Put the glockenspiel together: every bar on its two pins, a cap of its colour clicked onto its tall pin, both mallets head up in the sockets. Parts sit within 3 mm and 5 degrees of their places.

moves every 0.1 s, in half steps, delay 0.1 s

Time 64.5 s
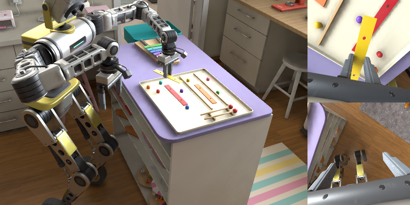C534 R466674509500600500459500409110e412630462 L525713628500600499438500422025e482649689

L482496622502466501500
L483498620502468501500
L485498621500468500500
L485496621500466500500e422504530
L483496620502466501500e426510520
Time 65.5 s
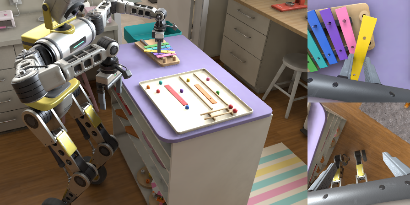C534 R466674509500600500459500409110e412630462 L516711695500600500498499400025e444651706

L483496620500468500500
L485496621501466498500
L484498618503466499500e509504500
L485504606502470501500e519508498
L490512588502476501500
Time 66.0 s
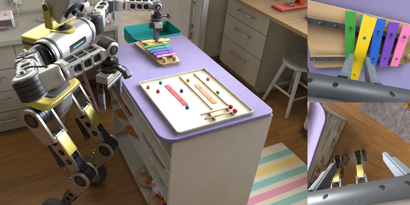C534 R466674509500600500459500409110e412630462 L511711729500600499530499405025e444651706

L495520553503486499500
L500528520503494499500
L502518505
L502506501
hold
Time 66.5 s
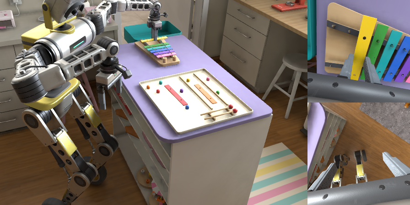C534 R466674509500600500459500409110e412630462 L510716739500600500539500408025e447651705

hold
L501510498
L502520496
L501520498498500499500
L500516500
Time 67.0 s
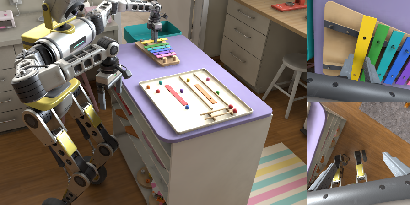C534 R466674509500600500459500409110e412630462 L510719738500600500539500408025e447651705

L501514498489500495500
L501512498482500491500
L500506500486500493500
hold
hold
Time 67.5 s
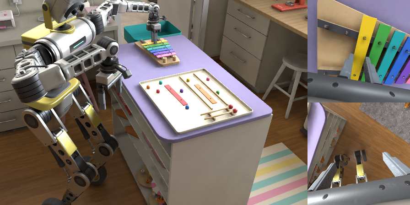C534 R466674509500600500459500409110e412630462 L510721738504599490539489408025e449652705

L500502500500500500510
L500502500500500500503
L500498500
L500480500
L502464496500502500500
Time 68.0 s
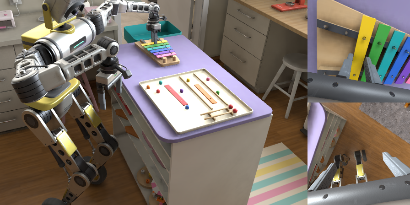C534 R466674509500600500459500409110e412630462 L510720738504599490539489408028e448652705

L513456473502510501500
L526460446502518501500e493500501
L541478418503528499500
L550496398503536499500
L555504389503538499500
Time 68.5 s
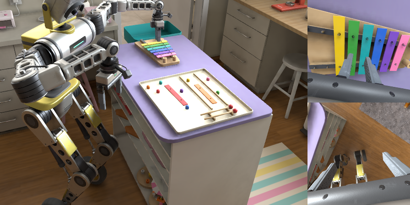C534 R466674509500600500459500409110e412630462 L518712721503600492519491402028e448651705

L556504387501538498500
L556504387501540498500
L556506387501540498500
L557506388502538496500
L557504388502538496500
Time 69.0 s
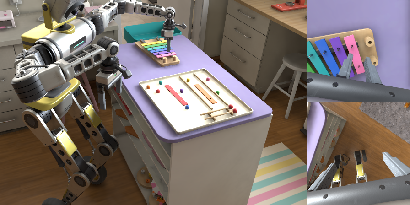C534 R466674509500600500459500409110e412630462 L534714689502600493481494402028e462649701

L556504387502540496500
L556504387502540496500
L556504390501538498500
Re498500499 L556504390501538498500e577492444
L556504387500538496500e575488436
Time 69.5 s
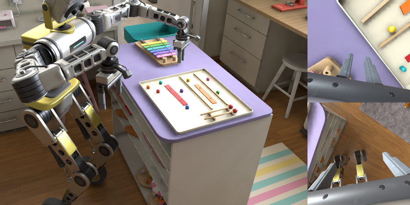C534 R466674509500600500459500409110e412630462 L549715658501600494446496416028e483648689

L557502388500538496500
L556506387500538496500
L556506387500538496500
L556504387500540496500
L555504389500538496500
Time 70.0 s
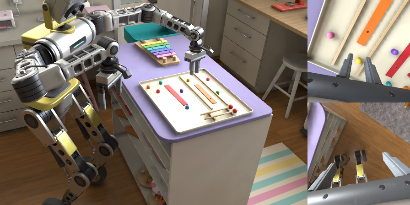C534 R466674509500600500459500409110e412629462 L565716626503600493419498442028e501648665

L550512400499534497500
L542520416499530497500
L527528448499518497500
L511530481499506497500
L504520497
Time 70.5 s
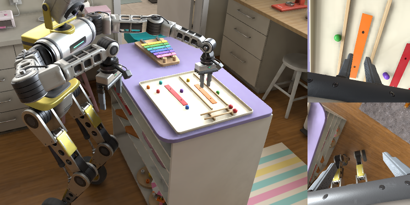C534 R466674509500600500459500409110e412629462 L574722608503600492408500461028e508654643

hold
L500500500
hold
hold
hold
L499514502500500500509
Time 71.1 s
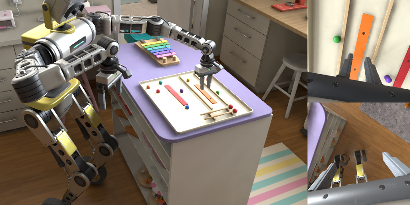C534 R466674509500600500459500409110e412629462 L574723608503600492408500461028e508654643

L499528502
L500532500
L500526500
L499516502
hold
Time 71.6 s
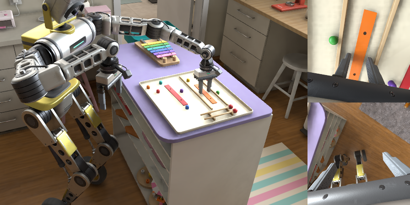C534 R466674509500600500459500409110e412629462 L574729608503600492408500461037e508658642

L500500500
hold
L500500500500500500463
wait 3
L500496500
L500480500
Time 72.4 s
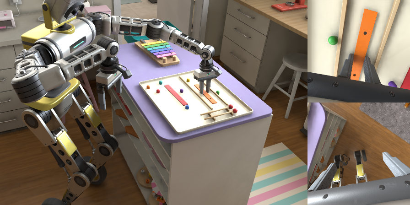C534 R466674509500600500459500409110e412629462 L574730608503600492408500461025e508658642

L499460502
L496442509500498500500
L490432522500492500500
L474448556500480500500
L456472590500470500500
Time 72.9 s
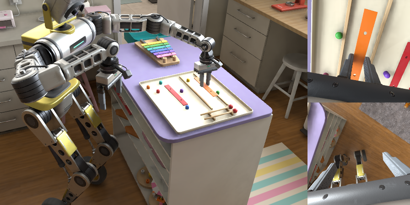C534 R466674509500600500459500409110e412629462 L573718610504600492409500458025e507651648

L444488609499466502500
L443494612499464502500
L443498612500464500500e435490595
L443498612500464500500
L443498612499462502500
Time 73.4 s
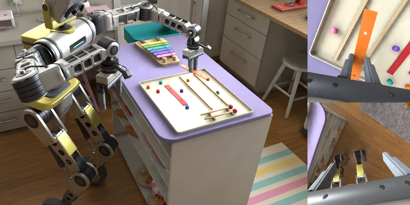C534 R466674509500600500459500409110e412629462 L557713642507600494429501429025e489647683

L444498613501462503500
L444496613502464501500
L443496612500464500500
L444496613500464500500e417512545
L444496613499464502500e422514534
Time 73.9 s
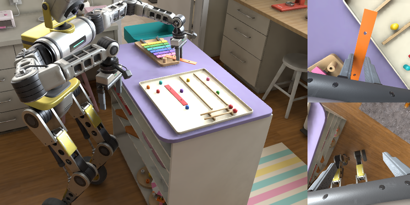C534 R466674509500600500459500409110e412629462 L541712674508600496459500409025e466649699

L443496612499464502500e425514527
L443498612502462501500e425514522
L443498612502462501500e432510517
L444498613500464500500e441506512
L444496615500464500500e452504508
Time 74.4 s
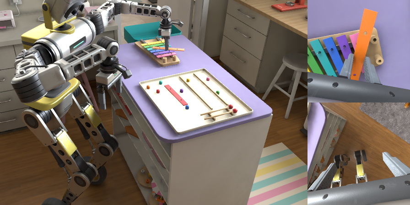C534 R466674509500600500459500409110e412629462 L527712702509600499490500400025e450652705

L442496614502464501500e460508505
L443496612502464501500
L445498611500464500500
L450502602500466500500
L457510586503472499500
